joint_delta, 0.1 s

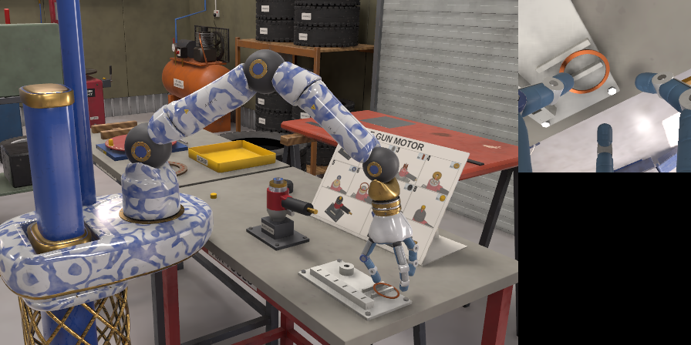R joints 41 51 -18 80 20 40 -10, 422 -482 54, 11 -17 -98, 54 -82 20, 69, tips 0 -43 146, 37 21 146, -37 21 146. Torso joints 587. Base. Camera -423 -1263 637, 51 81 -30, 85 -53 0

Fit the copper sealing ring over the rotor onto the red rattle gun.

R501502501500501498499501t500500500i500500500m500500500 B500500500
